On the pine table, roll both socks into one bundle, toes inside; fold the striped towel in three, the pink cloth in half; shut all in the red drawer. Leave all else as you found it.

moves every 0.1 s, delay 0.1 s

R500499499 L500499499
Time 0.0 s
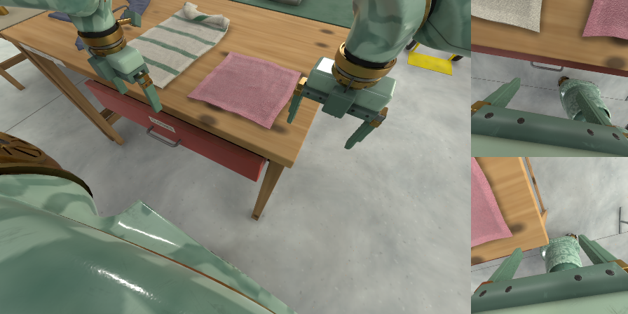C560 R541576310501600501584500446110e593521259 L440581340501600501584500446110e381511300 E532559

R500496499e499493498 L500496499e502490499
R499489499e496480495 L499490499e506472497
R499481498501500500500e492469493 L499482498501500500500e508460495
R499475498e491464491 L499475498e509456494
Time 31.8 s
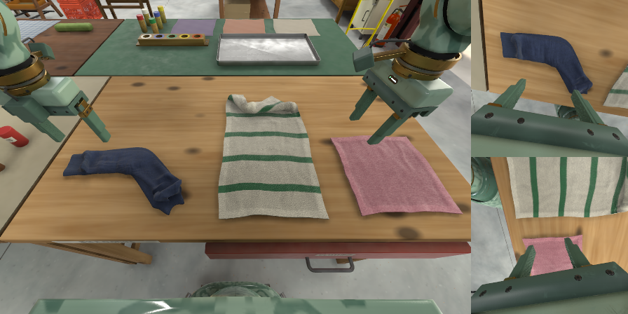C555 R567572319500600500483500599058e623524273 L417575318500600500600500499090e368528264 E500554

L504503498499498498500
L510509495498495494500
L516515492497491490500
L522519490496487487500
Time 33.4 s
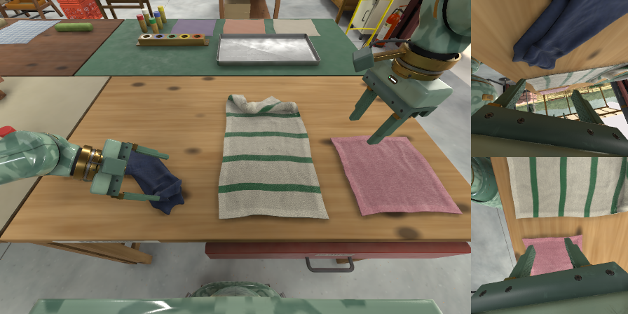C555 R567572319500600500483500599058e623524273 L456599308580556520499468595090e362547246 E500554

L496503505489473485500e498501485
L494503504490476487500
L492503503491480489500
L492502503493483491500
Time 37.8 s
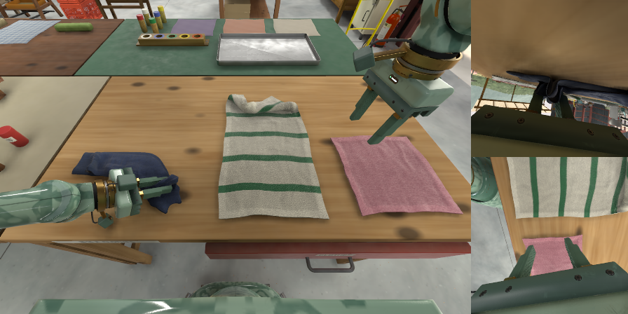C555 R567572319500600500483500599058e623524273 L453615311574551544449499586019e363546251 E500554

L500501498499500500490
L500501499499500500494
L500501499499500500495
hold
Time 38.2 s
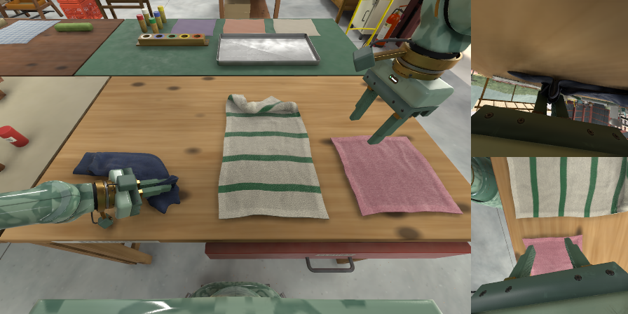C555 R567572319500600500483500599058e623524273 L453615311574551544449499586009e363546251 E500554

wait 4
R494499502500499502515 L501490502501498497500
R488499505499499503530 L502478506503497495500
R484499507499498504500 L503472508504497494500
R483500507499498504500 L504471509505497492500e499509484
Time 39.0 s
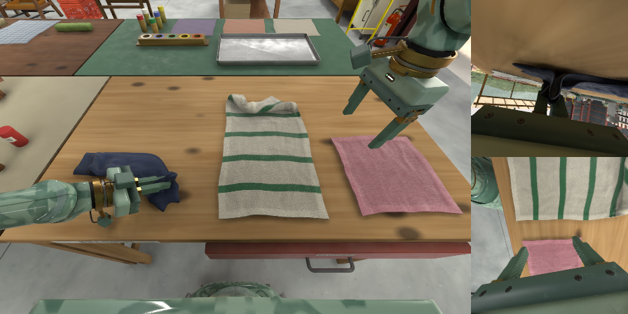C555 R564572320497600499482500598088e621524276 L454609312575546547447499585008e363546247 E500554

R484500507499498504500 L505472509505497492500e498513484
R484499507499498505500 L505470510506496491500e500515485
R483499507499498505500 L507470510507497491500e502515489
R483499507499498504500 L509472511507497491500
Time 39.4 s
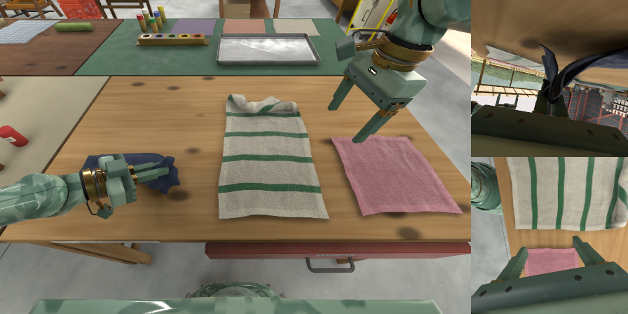C555 R556572324490599497479501598088e618525281 L455597316578533554443500582008e362552241 E500554

R481499507499498505500 L510471512507497491500
R477499509499497506500 L511465515508497489500
R473498512498497507500 L513459517510496486500
R470498513498497508500 L513456519511496485500
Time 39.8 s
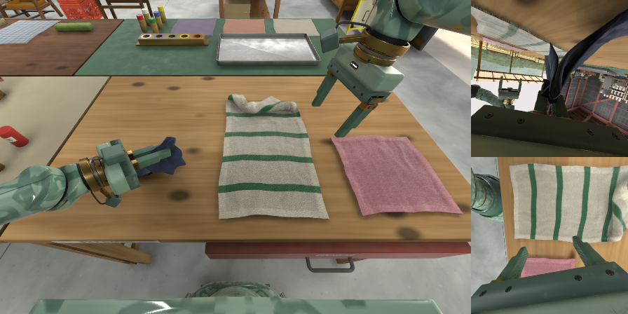C555 R547572328482598494475501597088e612526287 L460582322579515559440499580008e365562240 E500554

R470499513498497508500 L512454520511497486500
R470498513499496508500 L512453520511498486500
R469498513499496509500 L513453519512498486500
R469498514498497509500 L512452520512497486500
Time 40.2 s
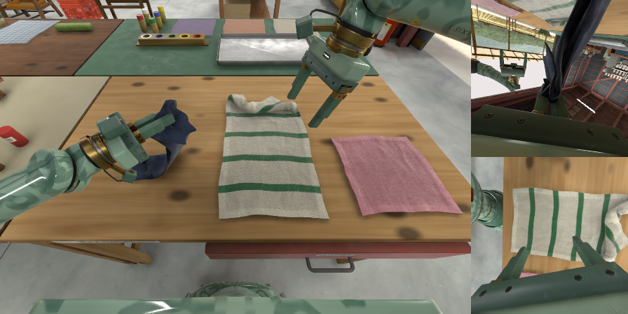C555 R533571334471595490469501595088e603529294 L465562331577487562437499578008e373576246 E500554

R471498513498497508500 L511454519511498486500
R476498510499497506500 L509464514509499489500
R483499507500498505500 L506475509506499492500
R492499503 L503487504503499496500
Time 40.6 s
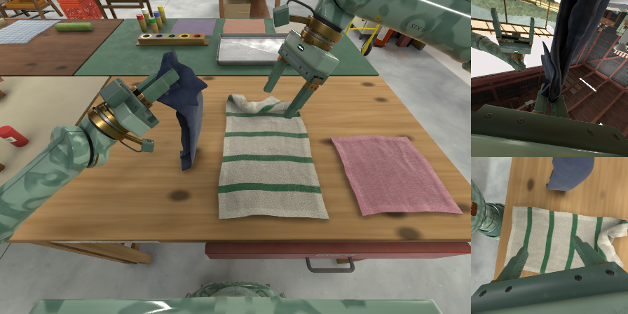C555 R521571339462591485465500594088e595531299 L470545338572465560435499576008e383586255 E500554

R498499500500500501500
hold
hold
hold
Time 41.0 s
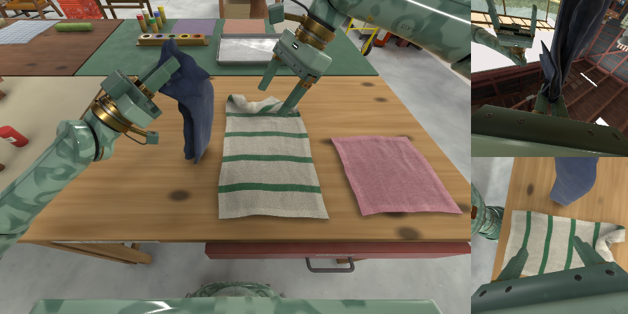C555 R520571340460591485464500593088e595532299 L470543339571462560435500576008e384587256 E500554

L500499499500499500500
L500500499
hold
hold
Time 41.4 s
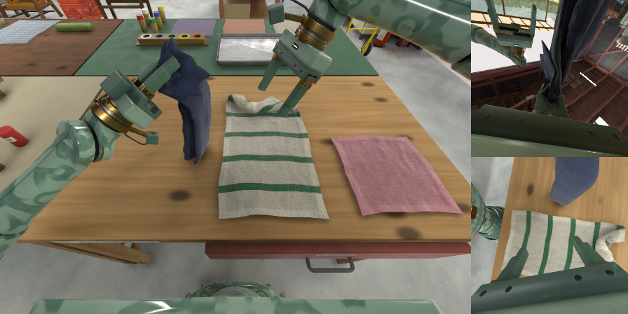C555 R520571340460591485464500593088e595532299 L470543339570462560435500576008e383587256 E500554

hold
hold
hold
hold
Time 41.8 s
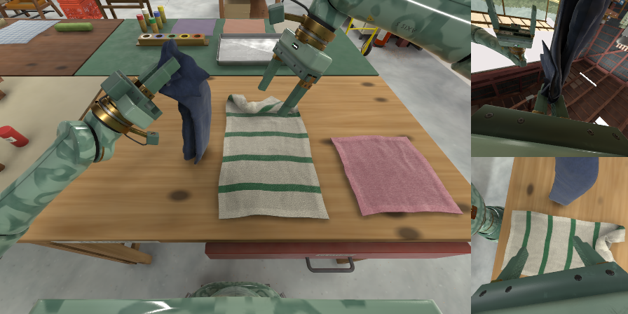C555 R520571340460591485464500593088e595532299 L470543339570462560435499576008e383587256 E500554

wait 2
L500499500504498503500
L500499500509495508500
L500500499520489517500
L500500499530484525500
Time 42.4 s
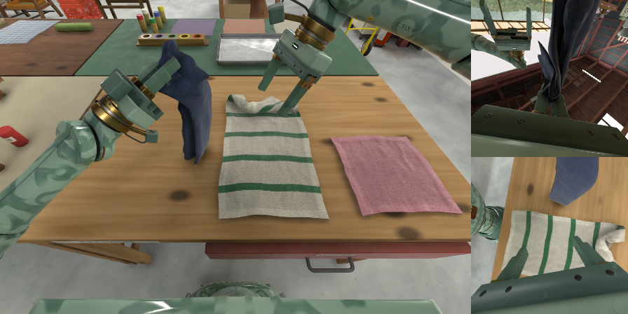C555 R520571340460591485464500593088e595531299 L470543339570462560430478568008e384587256 E500554

L500499499534482529500
L500499499534481529500
L500499499535482529500
L500498499535482530500e512514496
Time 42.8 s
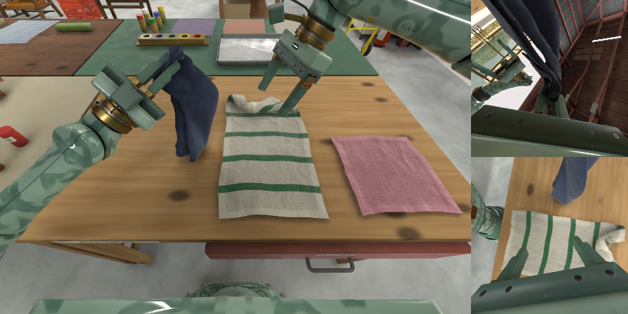C555 R520571340460591485464500593088e595532299 L470543338570462560440423521008e384588255 E500554

L500499499534482530500e512514497
L501499499534482529500e517518496
L500499500535482529500e522521495
L500499500535481530500
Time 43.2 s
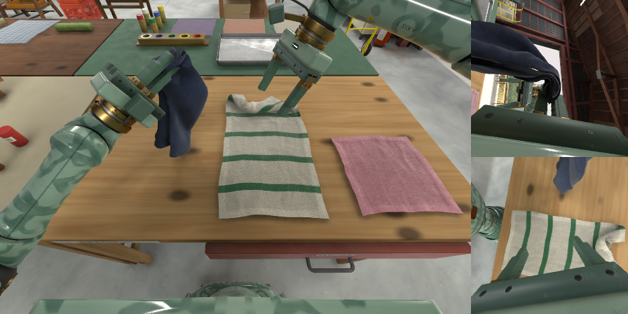C555 R520570339460591485464500593088e595531299 L470543339570462560482409463008e392596253 E500554

L500500499535481530500e507506498
L500499499535482530500
L500499500535481530500
L500500500535481530500e503503499
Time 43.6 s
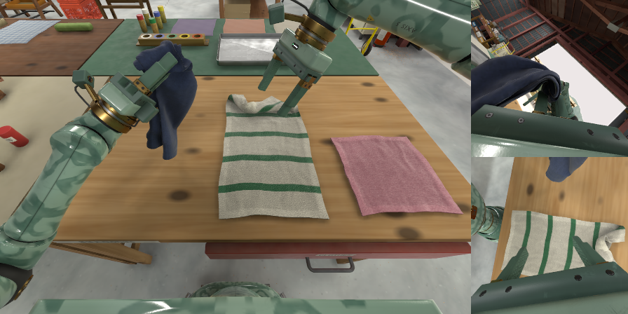C555 R520571340460591485464500593088e595531299 L470543339570462561535444425008e394597253 E500554

L500500499535482530500
L500499499535482530500
L500499499535481530500
L500499499533482528500e505504499
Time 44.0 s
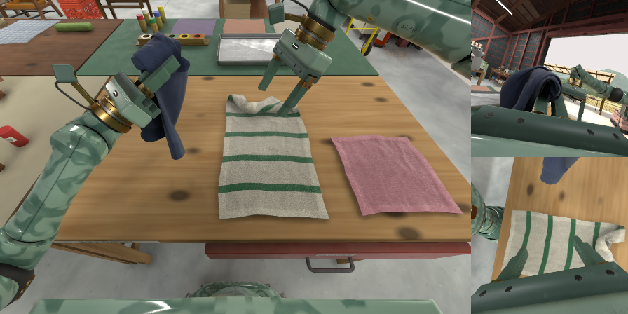C555 R520571340460591485464500593088e595531299 L470543339570463561568510427008e394598253 E500554

L500499500520489517500
L500500500507496506500
hold
hold
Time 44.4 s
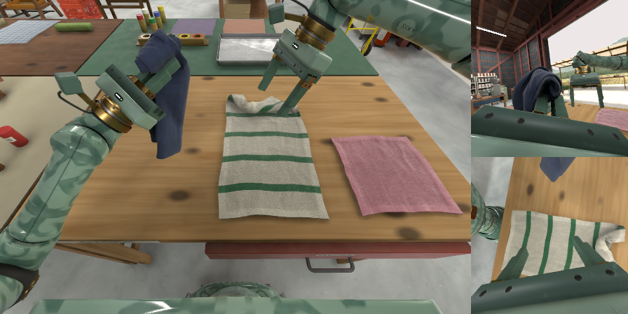C555 R520571339460591485464500593088e595531299 L470543339570462561571532438008e395599253 E500554

hold
hold
hold
L500499499501500501500
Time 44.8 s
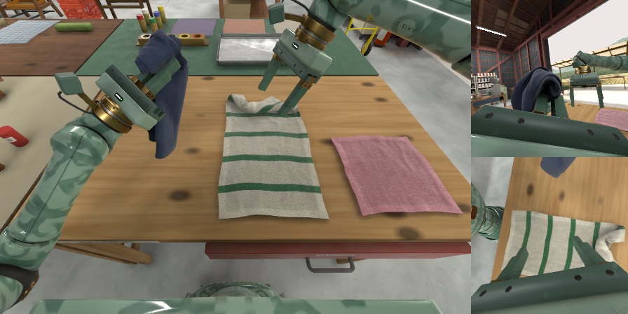C555 R520571339460591485464500593088e595531299 L470543339570462561571532438008e395599253 E500554

hold
L501499499
L504499499500501500500
L509497498500502501500
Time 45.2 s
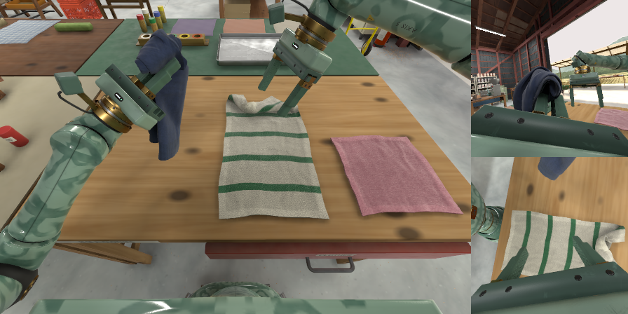C555 R520571340460591485464500593088e595531299 L471543338571463560571533437008e395598253 E500554

L515496496500503503500e498494511
L523495493500505505500e495489516
L531494489501508506500e497487522
L539494485501511508500e499485528
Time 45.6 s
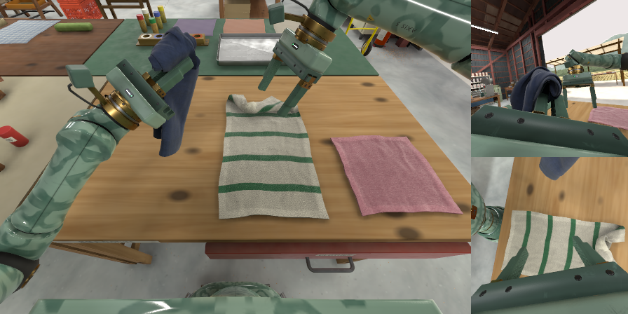C555 R520571340460591485464500593088e595532299 L481541336577467554563537432008e395595260 E500554

L545498481501512511500e499480531
L544504478501512513500e495473531
L536509478501512513500e488466529
L526513482502510513500e483460525
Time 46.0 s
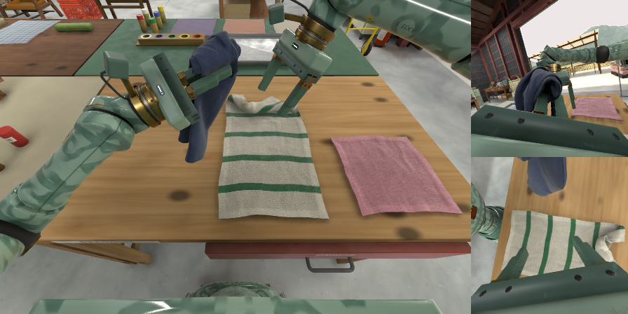C555 R520571340460591485464500593088e595532299 L499542328590481539543547423008e393585273 E500554

L519516485503508512500e482456522
L513517487503507511500e482454518
L507518490502506510500e484453515
L502519493502505510500e486454512
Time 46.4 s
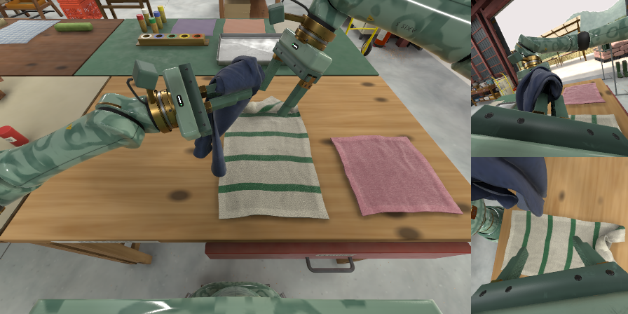C555 R520571340460591485464500593088e595531299 L506549322595494529527556422008e386567281 E500554

L498520494503504510500e489456508
L495520496503503510500
L491520497503502510500
L486521500503502511500
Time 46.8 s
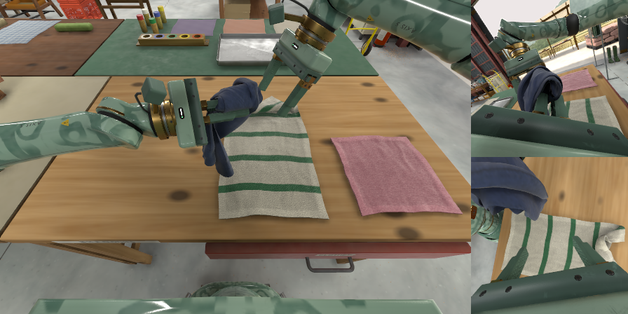C555 R520571340460591485464500593088e595532299 L503559321596507525516562423008e382551283 E500554

L482520502503501511500
L479518503503499510500e491473493
L479516503503499509500e491481491
L480514503502499507500e493482492
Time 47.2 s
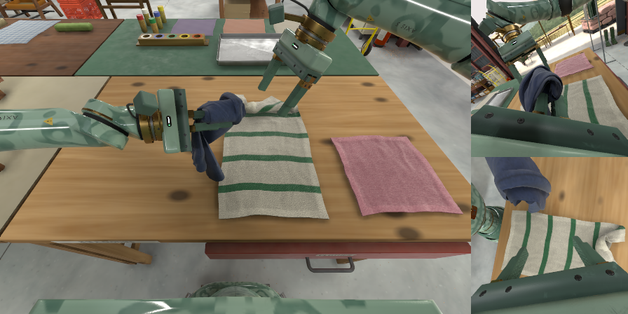C555 R520570339460591485464500593088e595531299 L494566323594519527507567426008e378539280 E500555

L482510503502499506500e494484492
L486507502502499505500e496489494
L492504501501499503500e498492497
L497502500e501496500
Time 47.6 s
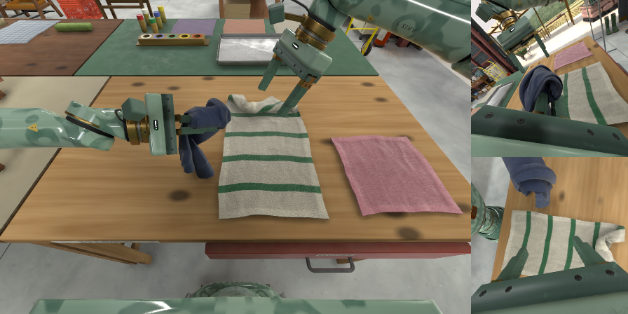C555 R520570339460591485464500593088e595531299 L488570324592525529504569428008e376534277 E500555

L500500500500500501500e500498500
hold
L500499499
hold
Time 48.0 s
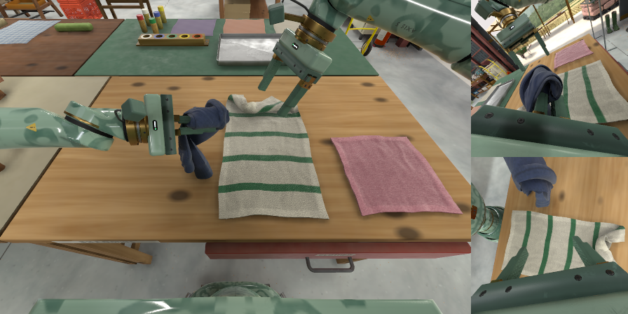C555 R520571340460591485464500593088e595532299 L488570324592526530504569428008e376534277 E500554

hold
hold
hold
L497505504505500505500
L495509507513500509500
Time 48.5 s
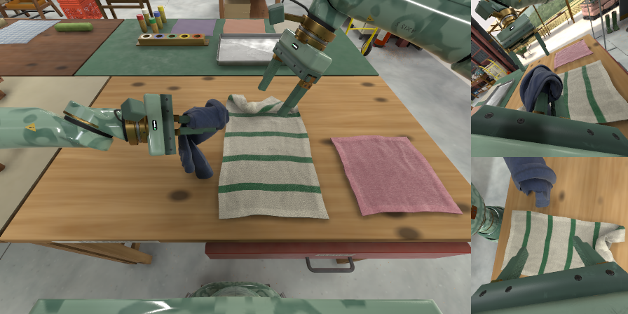C555 R520571340460591485464500593088e595532299 L487571325591527530502571430007e376533277 E500554

L496506505527505513500
L499502501539512516500
L500500499544515516500
L500500499546516516500
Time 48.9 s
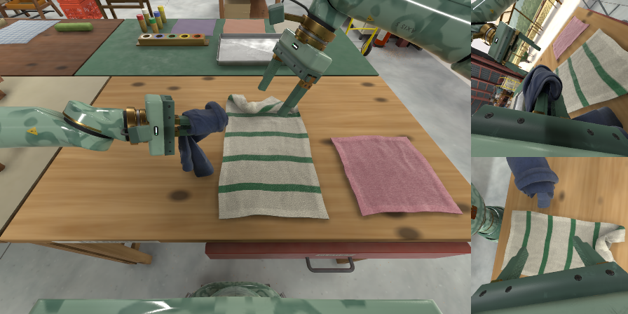C555 R520571340460591485464500593088e595532299 L486573326589530533477594476007e376534277 E500554

L500500499546515517500
L500499500546515517500
L500499499546516516500
L500500499545516516500
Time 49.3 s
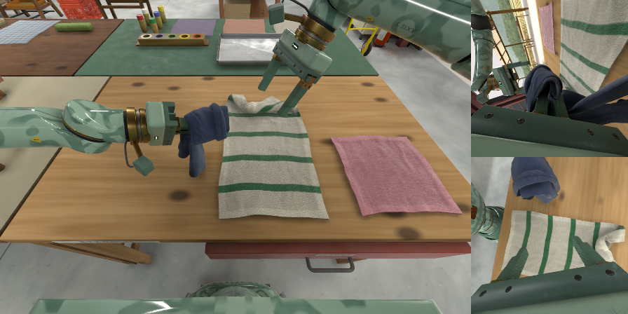C555 R520571340460591485464500593088e595532299 L486573326589530533457576548007e375534277 E500554

L500500500545515516500
L500499500546515516500
L500500499546516517500
L500500499545516517500
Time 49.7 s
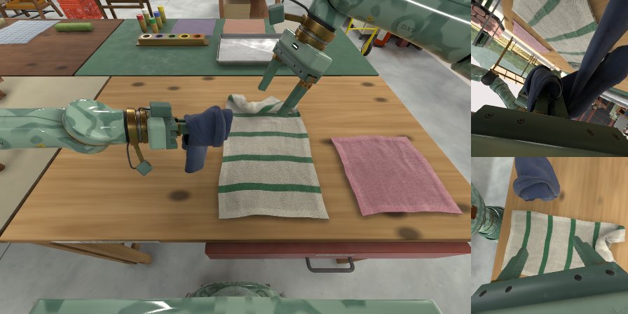C555 R520571340460591485464500593088e595532299 L486573326589530533462513591007e375534277 E500554

L500500500545516516500
L500500500545515516500
L499500499545515516500
L500499499546516517500
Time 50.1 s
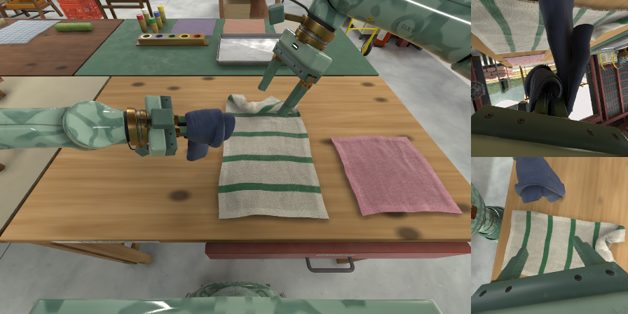C555 R520571340460591485464500593088e595532299 L486573326590530533488443582007e375535276 E500554

L500499500546516517500
L500499499545516516500
L500500499546516517500
L500500500546516517500
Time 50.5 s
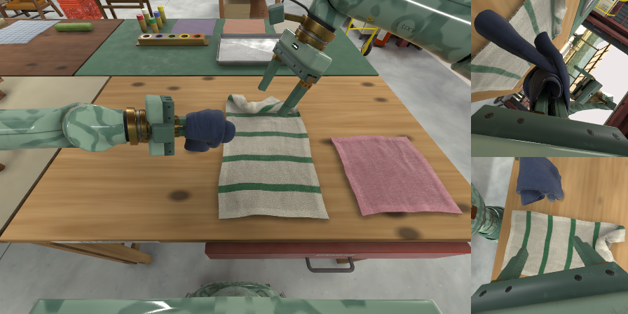C555 R520571340460591485464500593088e595532299 L486573326589530533523406524007e375536276 E500554

L501499500546516517500
L500500500545515516500e498507498
L500500499542515515500e498507498
L500499499538513514500e501489503
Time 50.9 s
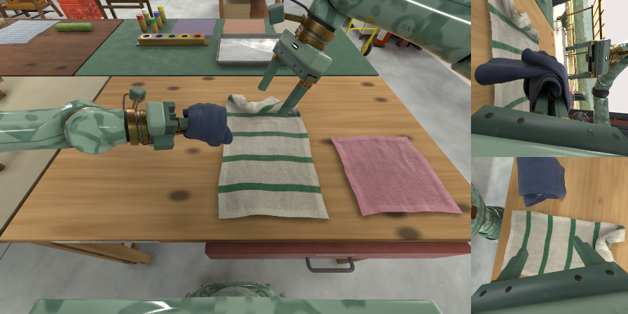C555 R520571339460591485464500593088e595531299 L486573326589530533543422455007e375538276 E500554

L500499500528510510500e507474505
L500499499513505505500
hold
hold
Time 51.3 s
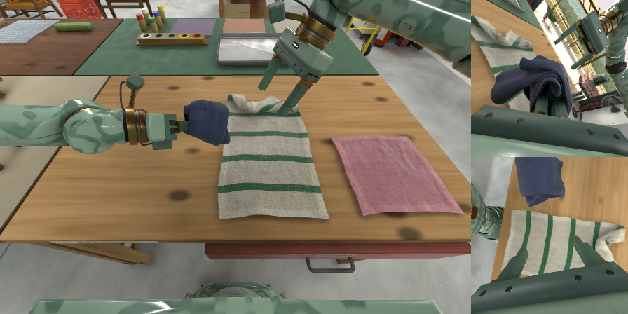C555 R520570339460591485465500593088e595531299 L486572326589530533545440433007e376531277 E500554

hold
hold
hold
L500499500501500500500
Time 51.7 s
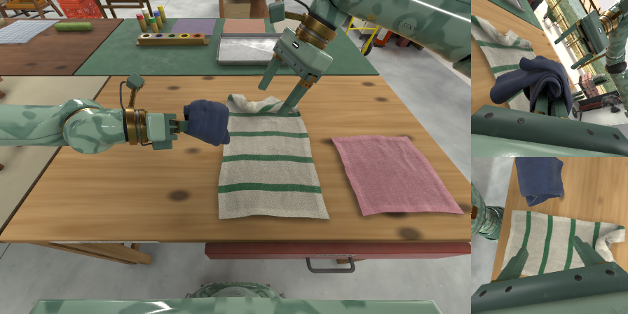C555 R520570339460591485464500593088e595531299 L486572326589530533545440434007e376531277 E500554

hold
hold
L500500499
hold
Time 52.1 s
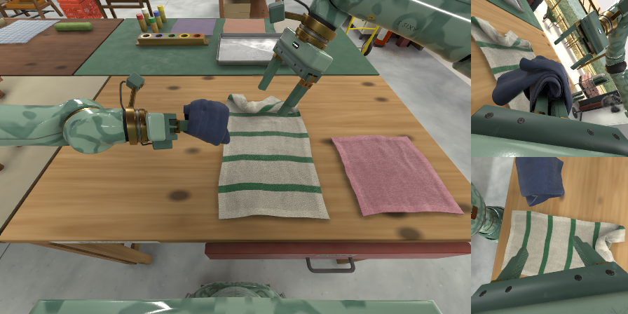C555 R520570339460591485464500593088e595531299 L486572326589530533545440433007e376531277 E500554

hold
hold
hold
hold
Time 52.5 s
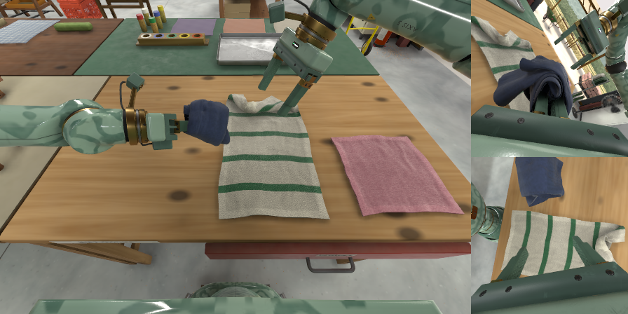C555 R520570339460591485464500593088e595531299 L486572326589530533545440433007e376531277 E500554

hold
hold
hold
hold
